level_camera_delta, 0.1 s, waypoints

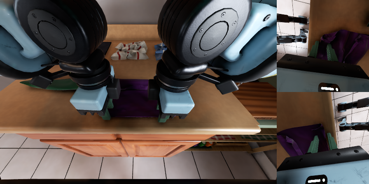R 66 240 133, 0 100 -1, -2 -1 -100, 30. L -90 242 140, -3 100 -1, 4 1 100, 28. Base. Head 0 49. Camera 1158, 0 75 66, 100 0 0

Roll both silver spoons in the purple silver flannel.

R500501501501500500500 L500502499500501500500 E501500
